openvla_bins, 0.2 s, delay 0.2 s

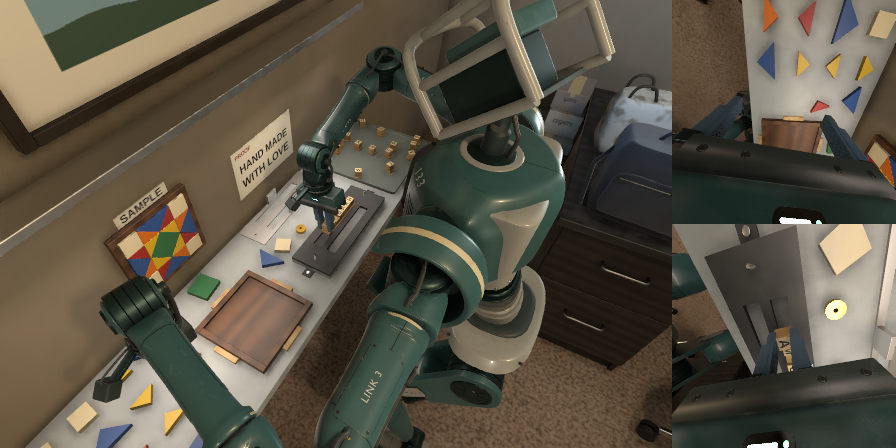R -26 2 1024, 11 71 69, -86 -28 43, 17. L -251 243 649, 0 68 73, -77 -46 43, 110. Base. Camera 802, -1 -68 -73

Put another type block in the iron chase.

126 128 130 128 128 128 21 128 128 128 128 128 128 255 128 128 128
